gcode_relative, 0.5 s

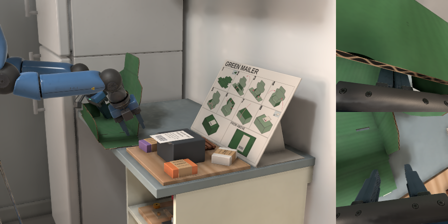R 570 -219 893, 46 27 -85, 89 -24 40, 50. L 569 93 861, 51 13 -85, -22 98 2, 6. Base. Camera 59 -1571 1350, 41 87 -27, 90 -43 0

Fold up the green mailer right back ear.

T1 G91 G1 X4.1 Y53.8 Z-7.4 A2.7 B1.7 C1.1 S49.5
T2 G91 G1 X0.0 Y0.0 Z0.0 A0.0 B0.0 C0.0 S0.0
